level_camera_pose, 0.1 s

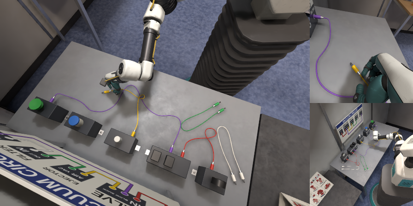R -212 657 313, -17 93 -32, -68 12 72, 10, tips 17 29 106, 17 65 108, 7 44 74, -10 40 66, -21 39 59. Base. Camera 718, 0 94 35, 100 0 0
R447664328483593468432512572010t500500500i500500500m500500500r500500500l500500500 B500500500

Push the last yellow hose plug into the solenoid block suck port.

R442668337475594476437503577011r500499500l501500499
